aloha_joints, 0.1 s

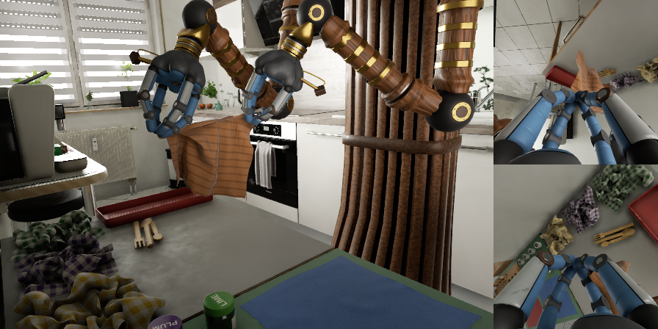R joints -4 15 -13 113 2 -95 -167, 727 -65 1028, 51 14 -85, -85 -6 -52, 7, tips 0 -14 177, 5 -1 173, -1 13 176, -11 2 176. L joints -38 -6 2 137 7 -98 -56, 468 -65 1028, 36 -42 -83, 16 91 -39, 3, tips 0 11 177, 11 -2 177, 0 -11 177, -12 3 178. Torso joints 493. Base. Camera 1007 630 1100, -58 -79 -22, -80 60 -5
[-0.662, -0.098, 0.040, 2.397, 0.126, -1.715, -0.977, 0.01, 0.000, 0.011, 0.177, 0.011, -0.002, 0.177, 0.000, -0.011, 0.177, -0.012, 0.003, 0.178, -0.062, 0.267, -0.230, 1.976, 0.041, -1.665, -2.923, 0.04, 0.000, -0.014, 0.177, 0.005, -0.001, 0.173, -0.001, 0.013, 0.176, -0.011, 0.002, 0.176, 0.493, 0.000, 0.000, 0.000]

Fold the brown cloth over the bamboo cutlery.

[-0.666, -0.093, 0.036, 2.388, 0.132, -1.711, -0.984, 0.00, 0.000, 0.003, 0.173, -0.003, 0.000, 0.168, 0.000, 0.004, 0.168, 0.005, 0.000, 0.168, -0.045, 0.267, -0.235, 1.973, 0.049, -1.667, -2.993, 0.00, 0.000, -0.006, 0.173, -0.002, 0.000, 0.169, 0.000, 0.000, 0.169, 0.002, 0.000, 0.169, 0.493, 0.000, 0.000, 0.000]
